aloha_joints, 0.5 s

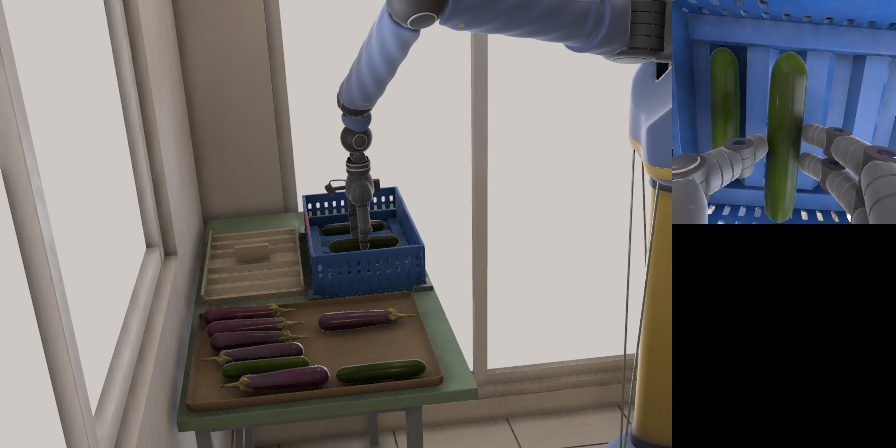R joints 112 40 111 111 51 3 -83, 203 -849 938, 0 0 -100, -91 -40 0, 29, tips 0 -26 176, 15 25 178, -15 25 178. Torso joints 820. Base. Camera 2005 -265 1765, -87 -31 -38, -31 95 -7
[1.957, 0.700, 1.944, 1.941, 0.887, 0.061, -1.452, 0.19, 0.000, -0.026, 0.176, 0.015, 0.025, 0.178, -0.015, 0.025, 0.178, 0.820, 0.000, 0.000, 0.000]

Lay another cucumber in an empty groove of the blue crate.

[1.904, 0.734, 2.023, 1.898, 0.853, 0.030, -1.431, 0.09, 0.000, -0.018, 0.174, 0.015, 0.019, 0.176, -0.015, 0.019, 0.176, 0.820, 0.000, 0.000, 0.000]
